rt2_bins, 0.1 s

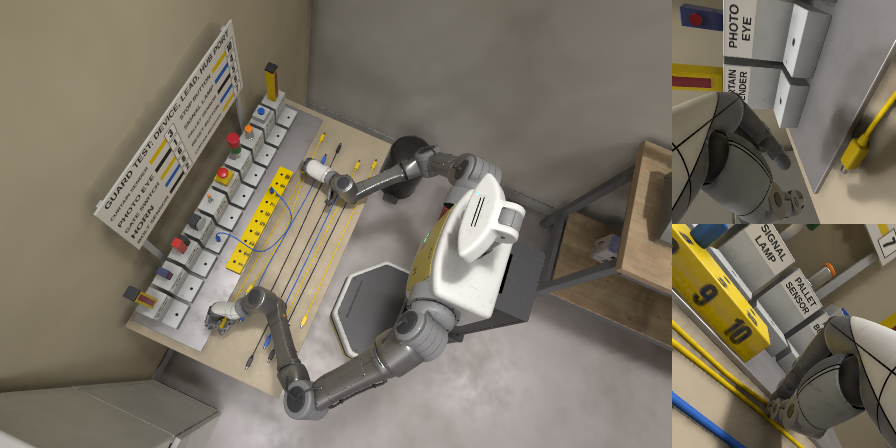R 626 -286 22, 47 -34 -81, 87 0 50, 0, tips 17 43 134, 19 53 135, 7 47 74, -11 45 66. L 631 423 77, 3 70 -71, -100 -1 -4, 12, tips 15 -30 134, 17 -71 135, 6 -47 80, -11 -43 71. Base. Camera 341 439 1580, 4 -34 -94, -91 -40 10

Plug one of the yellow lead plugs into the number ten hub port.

0 128 128 128 128 128 128 255 128 126 129 127 130 130 128 128 128 128 128 128 128 128 128 128 128 128 223 128 128 128 128 128 128 128 128 128 128 128 128 128 128 128
